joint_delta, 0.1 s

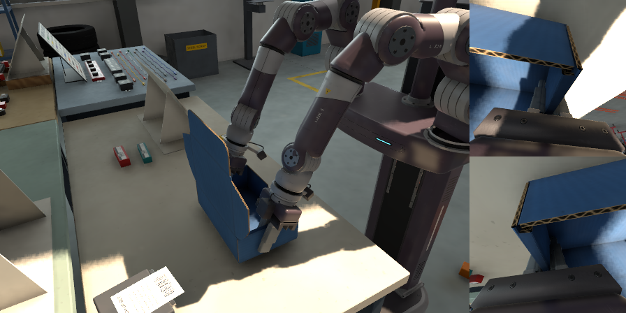R joints -8 25 55 70 -35 6 43, 548 -133 843, 41 -1 -91, 0 100 0, 13. L joints -12 32 41 81 -68 5 78, 549 109 844, 41 0 -91, 1 100 0, 13. Torso joints 708. Base. Camera 833 569 1404, -37 -77 -52, -89 45 -3

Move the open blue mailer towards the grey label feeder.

R498504498496501502501495 L500504494502501495497496 B499500500
